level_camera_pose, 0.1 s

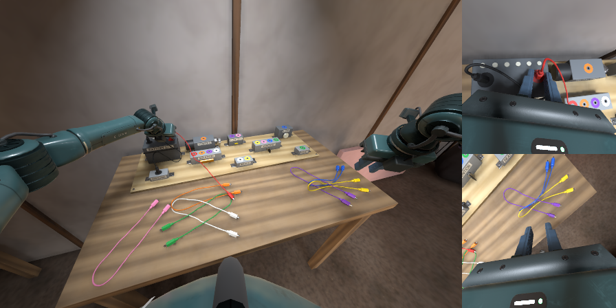R 383 298 321, 11 91 41, 97 0 -26, 26. L -289 387 625, 0 74 68, 100 0 0, 21. Base. Head 0 38. Camera 512, 0 62 79, 100 0 0
R596575330511591541597500474026 L428597406500574568600500500021 B500500500 E500500

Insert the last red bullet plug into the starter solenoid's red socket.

L428596406500574568600500500028
